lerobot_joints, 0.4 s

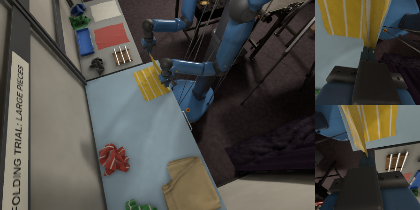R joints -11 -8 123 -1 -111 -81, 377 -158 972, 7 0 -100, 100 4 7, 5. L joints -20 -11 115 0 -105 -68, 345 119 916, -2 0 -100, -100 -3 2, 4. Torso joints 797. Base. Camera 563 636 1826, -11 -39 -91, -94 34 -4
{"right_j1.pos": -11.5, "right_j2.pos": -8.3, "right_j3.pos": 122.8, "right_j4.pos": -0.9, "right_j5.pos": -110.9, "right_j6.pos": -81.4, "right_grip.pos": 5, "left_j1.pos": -19.8, "left_j2.pos": -10.8, "left_j3.pos": 115.0, "left_j4.pos": 0.5, "left_j5.pos": -105.1, "left_j6.pos": -68.3, "left_grip.pos": 4, "t1.pos": 796.6, "forward.pos": 0.0, "left.pos": 0.0, "turn_left.pos": 0.0}

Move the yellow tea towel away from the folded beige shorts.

{"right_j1.pos": -9.8, "right_j2.pos": 0.5, "right_j3.pos": 108.8, "right_j4.pos": -0.5, "right_j5.pos": -108.6, "right_j6.pos": -83.3, "right_grip.pos": 0, "left_j1.pos": -17.2, "left_j2.pos": -5.2, "left_j3.pos": 106.8, "left_j4.pos": 1.0, "left_j5.pos": -104.9, "left_j6.pos": -70.1, "left_grip.pos": 0, "t1.pos": 796.6, "forward.pos": 0.1, "left.pos": 0.1, "turn_left.pos": 0.0}
